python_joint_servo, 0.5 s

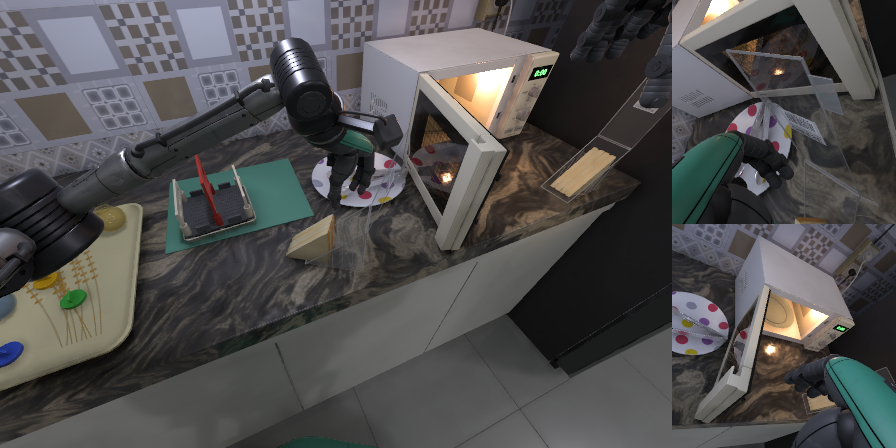R joints -2 132 36 115 113 -65 48, 428 -204 396, 0 0 -100, 100 0 0, 96, tips 15 -12 123, 21 106 124, 4 106 125, -13 107 122, -28 104 102. L joints 71 36 -61 111 57 -88 35, 477 50 175, -6 10 -99, -87 48 10, 48, tips 15 -15 125, 24 -78 125, 6 -77 125, -10 -40 66, -22 -39 59. Torso joints 318. Base. Head 8 43. Camera 106 12 485, 69 11 -72, 15 -99 -1
right.servo_j([-0.032, 2.305, 0.627, 2.015, 1.971, -1.142, 0.836])
right.gripper.move(0.096)
right.move_thumb(0.015, -0.012, 0.123)
right.move_index(0.021, 0.106, 0.124)
right.move_middle(0.004, 0.106, 0.125)
right.move_ring(-0.013, 0.107, 0.122)
right.move_little(-0.028, 0.104, 0.102)
left.servo_j([1.244, 0.625, -1.059, 1.940, 0.995, -1.528, 0.609])
left.gripper.move(0.048)
left.move_thumb(0.015, -0.015, 0.125)
left.move_index(0.024, -0.078, 0.125)
left.move_middle(0.006, -0.077, 0.125)
left.move_ring(-0.010, -0.040, 0.066)
left.move_little(-0.022, -0.039, 0.059)
torso.move(0.318)
base.move(0.000, 0.000, 0.000)
head.move(0.148, 0.747)

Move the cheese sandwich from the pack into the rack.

left.servo_j([1.260, 0.660, -1.018, 1.847, 1.219, -1.504, 0.164])
left.gripper.move(0.046)
left.move_thumb(0.015, -0.017, 0.124)
left.move_index(0.024, -0.077, 0.125)
left.move_little(-0.021, -0.039, 0.060)
